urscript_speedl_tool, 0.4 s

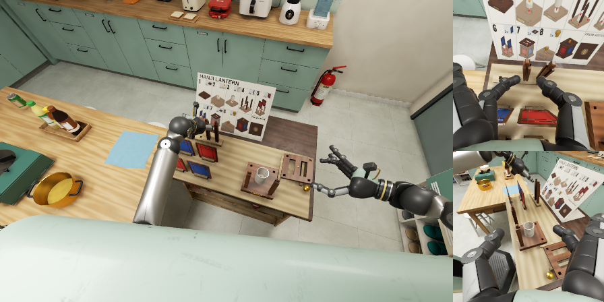R 315 545 249, -78 37 50, 53 -2 85, 85, tips 0 -52 145, 23 100 131, 0 50 147, -23 100 131. L -109 645 544, 21 72 66, 95 0 -31, 27, tips 0 23 145, 23 -102 129, 0 -21 146, -23 -100 131. Base. Head 6 58. Camera 850, 0 85 52, 100 0 0

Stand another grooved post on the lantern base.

speedl(in_tool([0.000, 0.000, 0.000, 0.00, 0.00, 0.00]), a=5) # right
rq_move(83) # right
set_thumb([0.000, 0.000, 0.000]) # right
set_index([0.000, 0.000, 0.000]) # right
set_middle([0.000, 0.000, 0.000]) # right
set_ring([0.000, 0.000, 0.000]) # right
speedl(in_tool([0.001, -0.004, 0.015, 0.01, -0.01, 0.02]), a=5) # left
rq_move(200) # left
set_thumb([0.000, 0.000, 0.000]) # left
set_index([0.000, 0.000, 0.000]) # left
set_middle([0.000, 0.000, 0.000]) # left
set_ring([0.000, 0.000, 0.000]) # left
set_base([0.000, 0.000, 0.000])
set_head([0.00, 0.00])
